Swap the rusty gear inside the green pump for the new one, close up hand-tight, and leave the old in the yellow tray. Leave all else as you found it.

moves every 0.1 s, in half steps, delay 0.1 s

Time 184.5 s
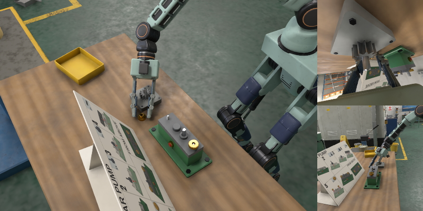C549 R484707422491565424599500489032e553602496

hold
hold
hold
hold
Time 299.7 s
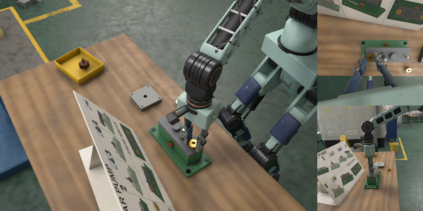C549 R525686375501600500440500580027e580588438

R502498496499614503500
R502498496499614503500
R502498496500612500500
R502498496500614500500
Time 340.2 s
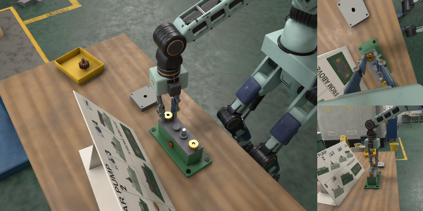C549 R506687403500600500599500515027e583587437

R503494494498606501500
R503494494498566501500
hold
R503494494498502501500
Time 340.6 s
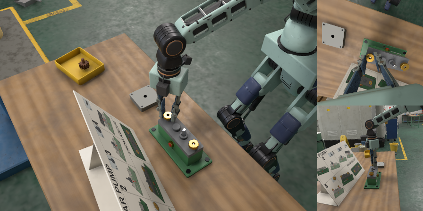C549 R506687403500600501589500455027e585588434

hold
R502500499500500500500
hold
hold
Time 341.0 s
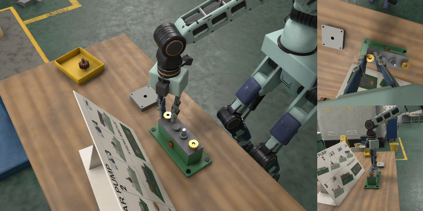C549 R506687403500600501589500454027e584588434

hold
R500500500500500500500
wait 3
R500500500500500500511
hold
hold
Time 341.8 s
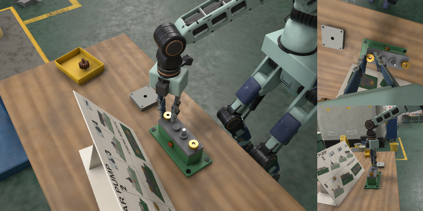C549 R506687403500600501589500453034e584588434

hold
hold
R502498499498466501500
R501496495498420501500
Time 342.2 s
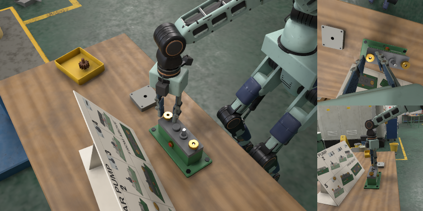C549 R507687403500600500593500463038e584587435

R501496497500394500500
R501498497502388499500
R500500500501384502500
R500500500501386502500
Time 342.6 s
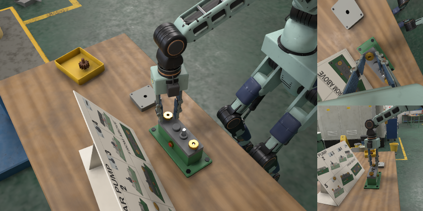C549 R507686402500600500589500545038e582586440

R500500500500386500500
R500500500502386499500
R499500503502386499500
R500500500500386500500
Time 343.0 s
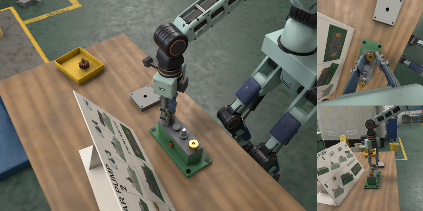C549 R507686402500600500524500597038e579585445

R498500501500386500500
R501500502502386499500
R500500500502386499500
R500502500502386499500
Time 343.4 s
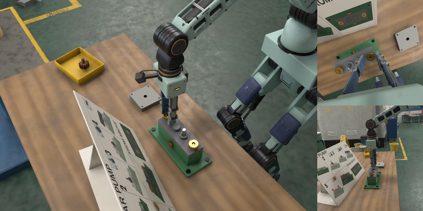C549 R507686402500600500440500580038e575585450

R500500500500388500500
R500500500500386500500
R501500502502386499500
R501502502502386499500
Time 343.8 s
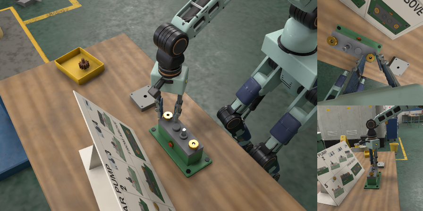C549 R507686402500600500400500506038e572585455

R500502500502386499500
R500502500502384499500
R500502500502386499500
R500500500502386499500
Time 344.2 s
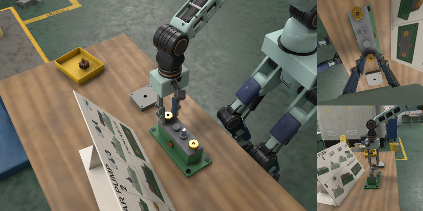C549 R507686402500600500431500428038e569587459

R500500500501386497500
R498500501501386497462
R498502501500416500500
R500500500500464500500
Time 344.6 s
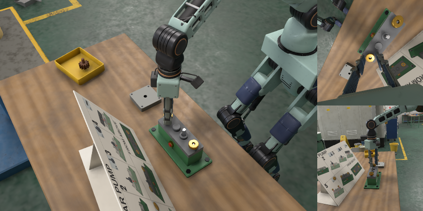C549 R507686402500600500502500400033e565589463

R502500499500492500500
hold
hold
hold
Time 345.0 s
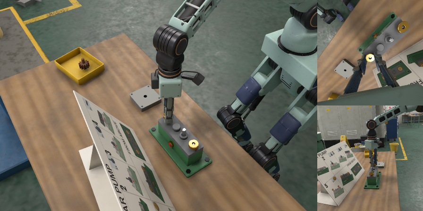C549 R507686402500600500506500400027e565589463

hold
hold
R500500500500508500500
R502500499500548500500
R502500499498592501500
